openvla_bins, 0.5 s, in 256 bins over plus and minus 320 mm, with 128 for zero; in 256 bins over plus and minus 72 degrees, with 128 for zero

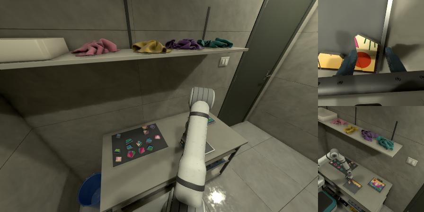R 233 334 906, -1 83 56, -84 30 -45, 57. Base. Camera 824, 0 -83 -56

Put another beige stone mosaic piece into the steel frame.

88 109 145 128 128 128 142 128 128 128
